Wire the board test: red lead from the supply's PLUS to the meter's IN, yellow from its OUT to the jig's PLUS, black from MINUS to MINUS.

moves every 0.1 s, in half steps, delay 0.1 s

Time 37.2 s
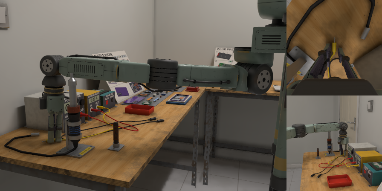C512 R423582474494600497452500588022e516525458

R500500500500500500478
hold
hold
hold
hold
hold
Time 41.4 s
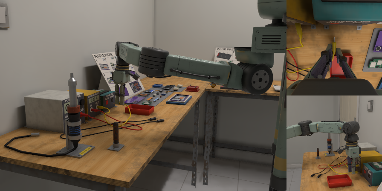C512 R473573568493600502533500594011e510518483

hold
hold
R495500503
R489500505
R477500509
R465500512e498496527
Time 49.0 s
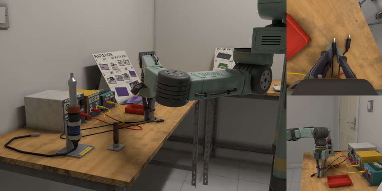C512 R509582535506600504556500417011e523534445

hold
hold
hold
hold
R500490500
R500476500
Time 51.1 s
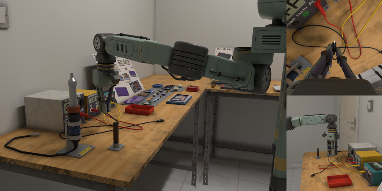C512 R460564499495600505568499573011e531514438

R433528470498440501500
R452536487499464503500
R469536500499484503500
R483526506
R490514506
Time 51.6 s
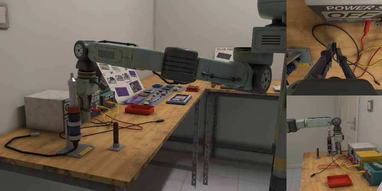C512 R447572493493600503535500594011e526518442

hold
hold
hold
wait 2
R497500502
R490500506
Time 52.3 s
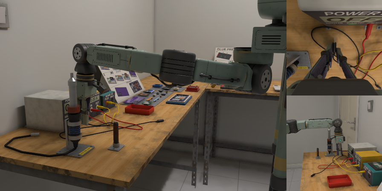C512 R446573494493600502535500594011e525518443

R477500512500498500500
R464500515
R463502513e480500533
R468502512e482496532
R479500508
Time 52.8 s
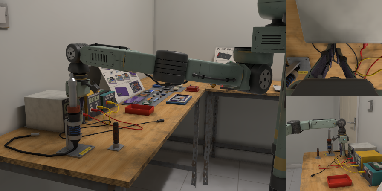C512 R438573497493600502534500594011e520518451

R489498505
hold
hold
hold
R491498505
R485498507
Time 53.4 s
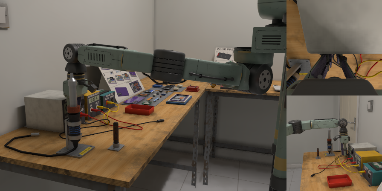C512 R436573497493600502534500594011e519519453

R480498510
R478500511
R480500510
hold
hold
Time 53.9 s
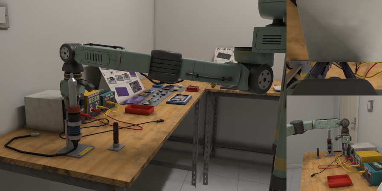C512 R434573498496600501534500594011e517519457

R495500503
R503500501
R504500500
hold
hold
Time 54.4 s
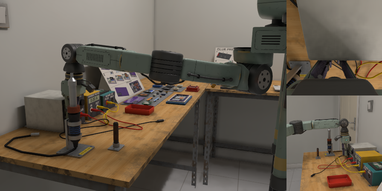C512 R435573498493600502534501594011e518519454

R503498501502500499515
hold
hold
hold
hold
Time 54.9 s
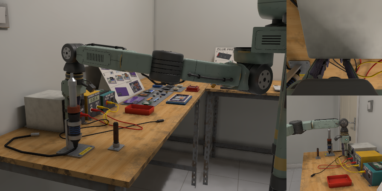C512 R435573498493600503534500594026e519519454

hold
R503494501
R508486498
R519470496
R534456498500504500514e520470476
R555456506500516500500
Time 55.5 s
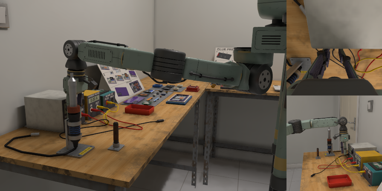C512 R439567498493600503535500594026e521516451

R574464518500530500500
R588480529500554500500
R598492539499578498500e529498459
R600500542499592498500e525506464
R599500543501598497500e518512472
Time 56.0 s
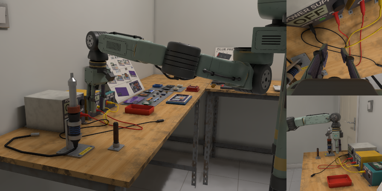C512 R461562505494600505577501563040e529513439

R600502542501600497500e514518477
R600500542501600497500e512516481
R602500546501600497500e506518487
R600500542499598498500e500518496
R600500542499600498500e496518500
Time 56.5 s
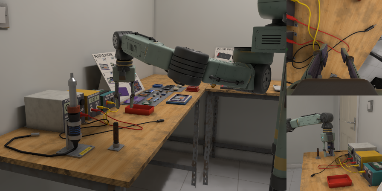C512 R488562516501600507598501479040e532517435

R599500543501598497500e490520506
R599504543501592497500e486520511
R595508541499580498500e483516515
R581520533499556498500
R559532525501534497500
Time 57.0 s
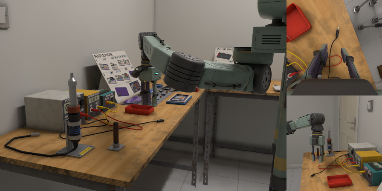C512 R512564526505600504559500419040e529522438

R533540515501516497500
R513538506
R504526502
R500514500
R500506500
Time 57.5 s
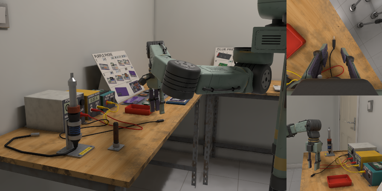C512 R516572528506600503553500415040e528527438

R500502500
hold
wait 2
R500508500500500500482
R498518501
R498536501500502500500e501514497
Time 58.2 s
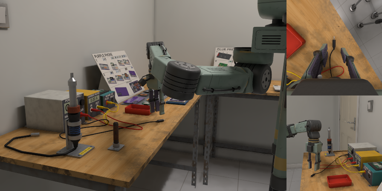C512 R516573528506600503553500415040e528528438

R500546500e503518493
R500540500
R500526500
R500510500
hold
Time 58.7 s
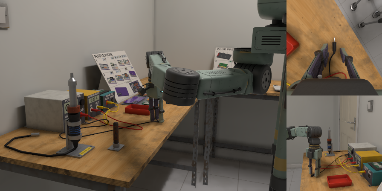C512 R516582528506600503552500415028e528532437

hold
R500500500500500500478
hold
hold
hold
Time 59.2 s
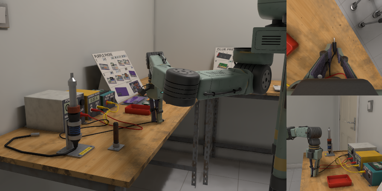C512 R516582528506600503552500415012e528531437

hold
hold
hold
hold
hold
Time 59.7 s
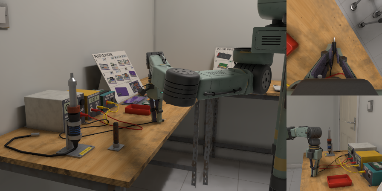C512 R516582528506600503552500415011e528532437

hold
R500490500
R500478500
R498450504
R493428511500496500500e490460515
R483426526500484500500e483450529
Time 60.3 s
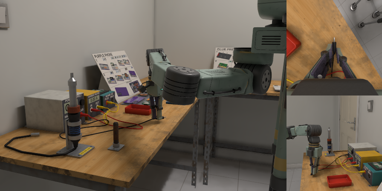C512 R516575529506600504552500415011e527527439

R471442545500468500500e475452541
R460468562500444500500e469462554
R453486573500420500500e469460561
R451498577501408502500e472464562
R448500580501400502500e473464568
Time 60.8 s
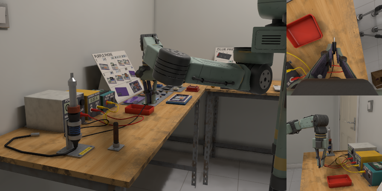C512 R507564543504600505585499448011e519516453

R448500580501398502500e476468568
R449500578501396502500e479468573
R448500576501396502500e483468576
R448500576501396502500e484472582
R448504576501398502500e486478585
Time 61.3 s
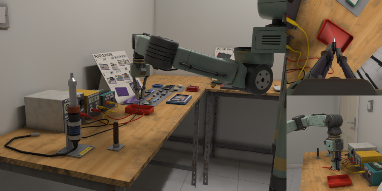C512 R493564563498600506593499538011e514507474

R449508573499402503500e489484586
R449518566499410503500e491494582
R454530551501428502500e493506565
R461536533501452502500
R472536515501476502500
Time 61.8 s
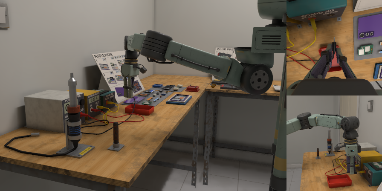C512 R481568580494600502540500592011e512507493

R484528505
R492516502501498502500
R497506502
hold
hold
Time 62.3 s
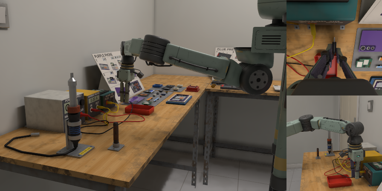C512 R478573582493600503534500594011e511509494

hold
hold
R496500500
R489500505
R476500510
R466500514500498500500
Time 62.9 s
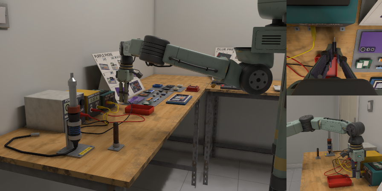C512 R475573582493600502534500594011e511510496

R463500513
R470500511
R479500508
R489500505
R492500502
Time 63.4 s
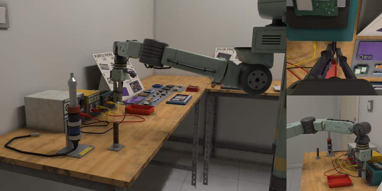C512 R469573585494600502534500594011e510512501

hold
hold
hold
R494500501
R489500505
R481500507e502498515
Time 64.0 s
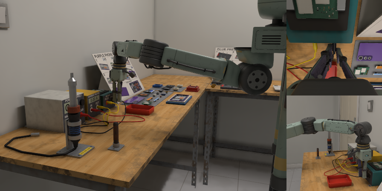C512 R468573585494600502534500594011e510513502

R476500507e501498518
R481500507
R484500505
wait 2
R494500501
R502502499
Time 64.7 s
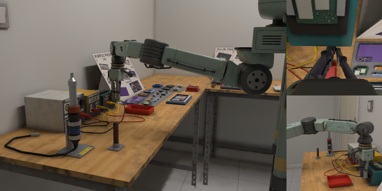C512 R467573586495600501534500594011e511513504

R503500498
hold
hold
R502500499500500500515
hold
